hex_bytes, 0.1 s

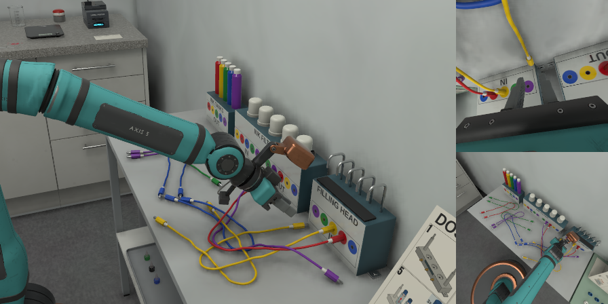R 154 642 951, 70 69 17, -23 0 97, 28. Camera 710, 1 46 89, 100 -2 0

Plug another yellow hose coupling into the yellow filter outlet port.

82A808877800800800BE6
